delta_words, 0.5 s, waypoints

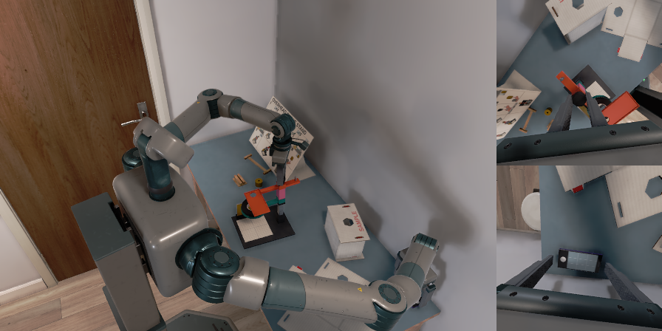R 563 1276 764, 9 99 4, -37 0 93, 128. L 111 1059 1115, 2 100 1, -27 2 -96, 32. Base. Camera 1317, -1 66 75, 100 2 0

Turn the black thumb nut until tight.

R up 1 tipaway 0 L down 1 cw 6 close 10 B500500500
